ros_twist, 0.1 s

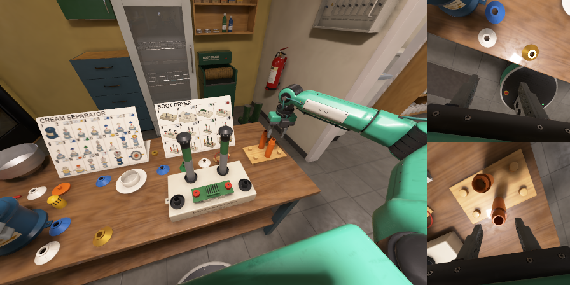R 588 -461 166, 1 0 -100, -26 -97 0, 54. L 349 447 245, 0 0 -100, 17 -99 0, 68. Base. Head -15 42. Camera 134 -22 616, 72 -19 -67, -26 -97 0

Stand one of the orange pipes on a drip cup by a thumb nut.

right_twist: {linear: {x: 0.008, y: 0.001, z: -0.137}, angular: {x: 0.00, y: 0.00, z: 0.00}}
right_gripper: {position: 0.054}
left_twist: {linear: {x: 0.000, y: 0.000, z: 0.000}, angular: {x: 0.00, y: 0.00, z: 0.00}}
left_gripper: {position: 0.068}
cmd_vel: {linear: {x: 0.000, y: 0.000}, angular: {z: 0.00}}
head: {pan: 0.00, tilt: 0.00}
